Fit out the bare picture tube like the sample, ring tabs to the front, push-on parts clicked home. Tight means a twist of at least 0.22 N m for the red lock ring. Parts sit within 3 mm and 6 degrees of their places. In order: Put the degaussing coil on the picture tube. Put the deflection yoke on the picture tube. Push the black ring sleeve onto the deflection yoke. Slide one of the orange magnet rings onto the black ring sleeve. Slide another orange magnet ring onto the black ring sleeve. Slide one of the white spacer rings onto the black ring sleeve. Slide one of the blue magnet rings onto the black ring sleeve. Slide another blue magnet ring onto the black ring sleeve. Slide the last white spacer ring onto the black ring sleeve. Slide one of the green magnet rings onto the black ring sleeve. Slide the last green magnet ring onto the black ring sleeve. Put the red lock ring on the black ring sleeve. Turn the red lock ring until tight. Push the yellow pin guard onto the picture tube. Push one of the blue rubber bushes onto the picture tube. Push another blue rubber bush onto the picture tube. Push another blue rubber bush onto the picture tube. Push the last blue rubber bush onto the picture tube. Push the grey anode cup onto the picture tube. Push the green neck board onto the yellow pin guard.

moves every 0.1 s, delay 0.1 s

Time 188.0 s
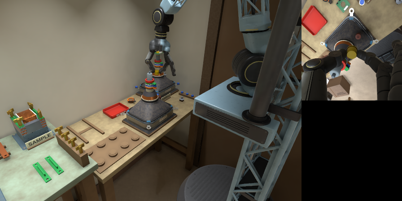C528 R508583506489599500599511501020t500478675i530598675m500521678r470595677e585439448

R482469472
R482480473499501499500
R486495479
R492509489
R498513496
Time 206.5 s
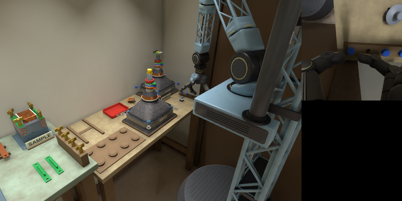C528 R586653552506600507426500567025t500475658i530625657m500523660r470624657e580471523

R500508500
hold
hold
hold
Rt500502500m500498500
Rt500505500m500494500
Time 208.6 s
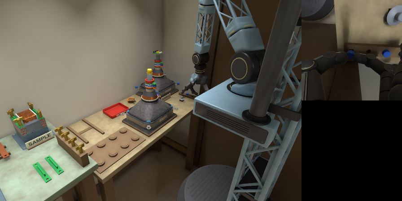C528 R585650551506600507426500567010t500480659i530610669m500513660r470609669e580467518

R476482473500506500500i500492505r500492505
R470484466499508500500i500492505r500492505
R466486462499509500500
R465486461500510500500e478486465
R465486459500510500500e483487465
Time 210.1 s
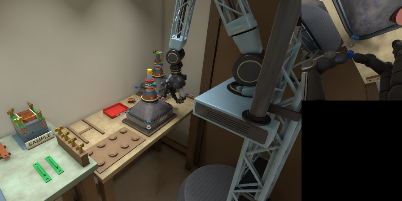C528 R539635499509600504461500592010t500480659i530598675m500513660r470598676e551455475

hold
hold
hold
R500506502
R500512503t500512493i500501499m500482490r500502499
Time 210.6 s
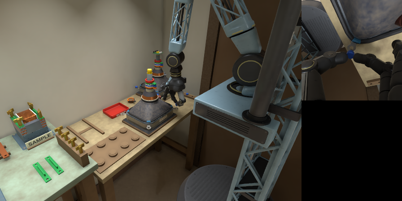C528 R539638499508600504461500592010t500480659i530598675m500513660r470598676e550456476

R500513503t500516490m500477486r500501499
R500510501i500500499
R500508500t500517490i500498501m500476485
R500509500i500497501r500498501
R501513500i500496501m500476485r500497501
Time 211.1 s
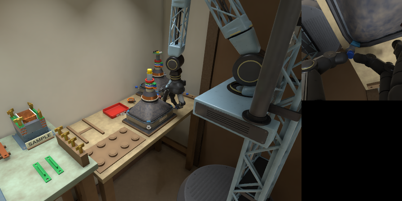C528 R539642500508600504461500592010t500479659i530598675m500513660r470598675e546460479

R501515501
R500516502
R500518502
R500517502t500516494r500499500
hold
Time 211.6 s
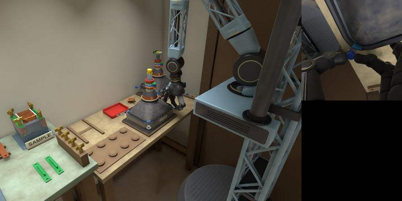C528 R539645500508600503461500592012t500480655i530594676m500515658r470595676e543462481

R500509502
R499503502
R500498501
R500496501
R500496501
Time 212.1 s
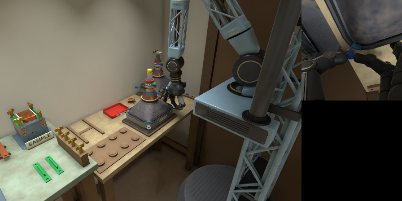C528 R539644500508600504461500592011t500480658i530594676m500514661r470594676e544461480

hold
Rt500517490m500475483
hold
Rt500513492m500481487
R500499501t500505497m500493496
R500500501t500499500m500501500
hold
Rt500499500m500502500
Rt500498500m500502500
R500499500t500497500i500504498m500504500r500504498
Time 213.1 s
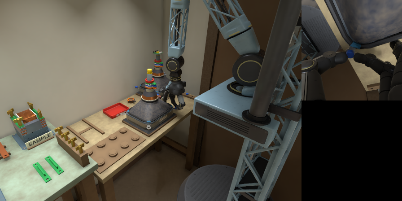C528 R539644500508600504461500592012t500479659i530594676m500514662r470594676e544461480

R500493500t500493499i500512494m500508499r500513494
R500488500i500516491m500508499r500520489
R501491500t500497499i500521488m500506499r500520488
Rt500501499i500515491r500516489
R500500500t500502500i500511493r500511491
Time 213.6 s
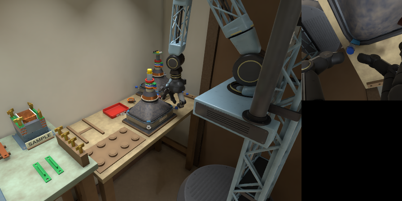C528 R539640500508600504461500592026t500473658i530614665m500523661r470615665e548458478

Ri500507494r500507494
Ri500505495
Ri500503497
Ri500505496e496501495
Ri500505496r500501499e494501492
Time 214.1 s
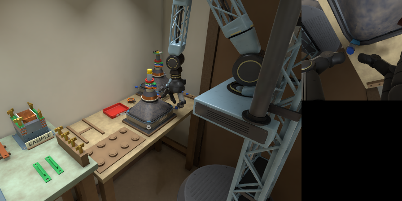C528 R539640500508600504461500592025t500475658i530621661m500523661r470624658e547458477

Ri500505496e493501492
Re494501492
Re494501492
Re494501492
Re493501492
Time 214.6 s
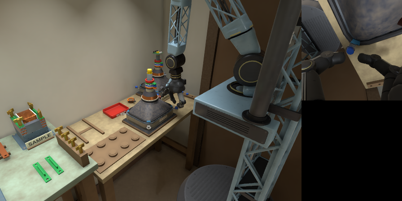C528 R539640500508600504461500592025t500475658i530625657m500523661r470625657e545459474

Re493502491
Re493502491
Re493502491
Re493502490
Re493503490
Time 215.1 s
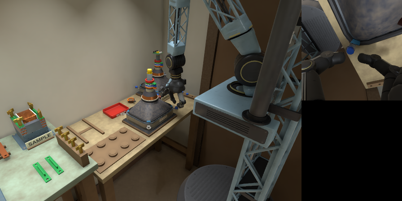C528 R539640500508600504461500592025t500475658i530625656m500523661r470625657e540460469

Re492503489
Re491503488
Re491503487
Re491504487
hold
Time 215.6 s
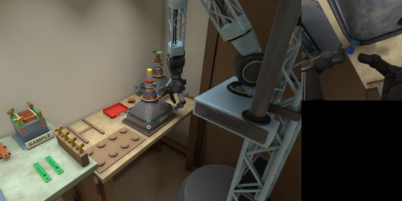C528 R539640500508600504461500592025t500475658i530625656m500523661r470625657e537461464

hold
R500500501
hold
hold
R505497507500494500500
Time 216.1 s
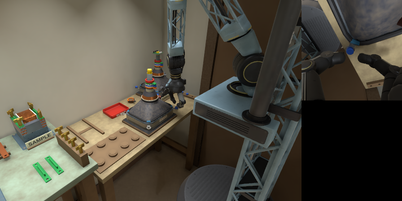C528 R539640500508600504461500592025t500475658i530625656m500523661r470625657e535461462

R509494514500487500500
R511492518500483500500
R512493519500481500500
R512495521500481500500
R512496523499481500500
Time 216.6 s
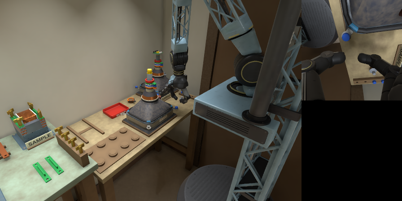C528 R545637510507600506435500576025t500475658i530625656m500523661r470625657e544458470

R511497523499481500500
R511498523500482501500
R511499523499482501500
R511500524499481501500
R510501525499481501500e517501524
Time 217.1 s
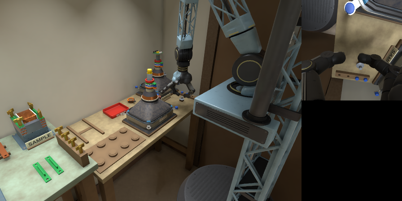C528 R551636522503600506412500547025t500475658i530625656m500523661r470625657e555457484

R510501525498482501500e517502523
R510501525498482501500e519503525
R511502525498481501500e520503525
R511502525498481500500e519504525
R510502526497482500500e518505524
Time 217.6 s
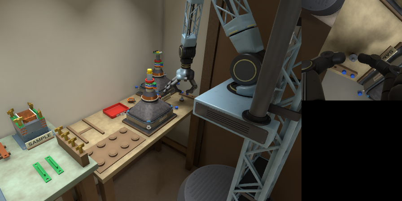C528 R557637536501600503401500513025t500475658i530625656m500523661r470625657e565459497

R510502526497482500500e516506522
R510503526497482500500e515508522
R509504526497482500500e513508521
R509504526497482500500e512509520
R509504525497482500500e510510520
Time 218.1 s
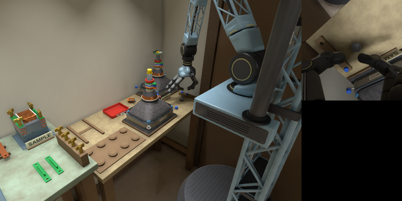C528 R562639548501600497402500482025t500475658i530625656m500523661r470625657e571462506

R510505526497482499500e509510520
R510506526497481499500e508512519
R509507526498481499500e507512518
R509508524499483499500
R508511521499485499500
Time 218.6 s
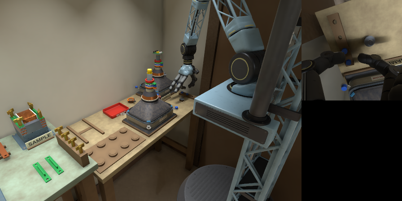C528 R568642563504600493416500446025t500475658i530625656m500523661r470625657e577469519

R505515513500491500500
R502517506501496500500
R500518501
R499518500
R500517500
